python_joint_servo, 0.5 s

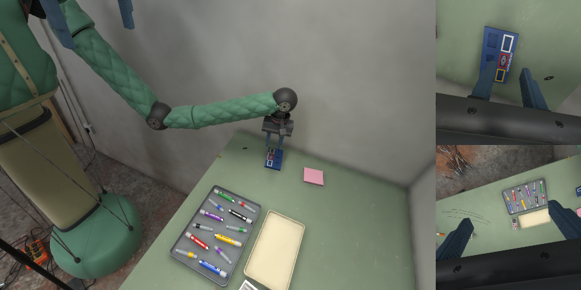R joints 109 25 -84 108 -70 98 -95, 640 56 616, 0 0 -100, 0 100 0, 110. L joints 36 9 19 75 -4 -111 83, 866 514 108, 0 0 -100, -97 -26 0, 35. Torso joints 889. Camera 1030 -190 745, -38 62 -69, 84 54 2
right.servo_j([1.895, 0.430, -1.467, 1.883, -1.223, 1.702, -1.650])
right.gripper.move(0.110)
left.servo_j([0.622, 0.153, 0.329, 1.315, -0.069, -1.937, 1.449])
left.gripper.move(0.035)
torso.move(0.889)

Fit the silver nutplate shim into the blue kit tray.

finish()
